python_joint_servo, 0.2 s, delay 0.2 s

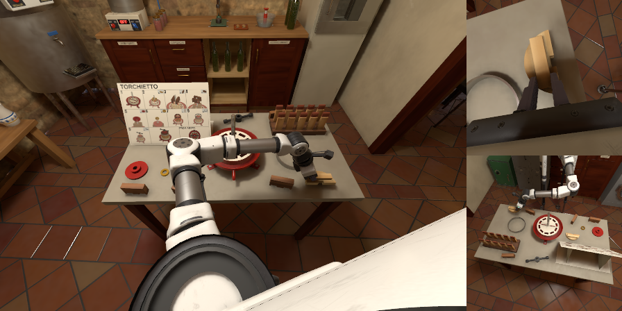R joints -6 76 99 104 100 53 12, 522 -470 65, -17 -50 -85, -94 33 0, 23. Torso joints 688. Base. Camera 242 -25 694, 60 -21 -77, -33 -95 0
arm.servo_j([-0.103, 1.332, 1.735, 1.815, 1.737, 0.919, 0.203])
arm.gripper.move(0.023)
torso.move(0.688)
base.move(0.000, 0.000, 0.000)

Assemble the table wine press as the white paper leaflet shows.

arm.servo_j([-0.198, 1.380, 1.629, 1.645, 1.489, 1.025, 0.533])
arm.gripper.move(0.000)
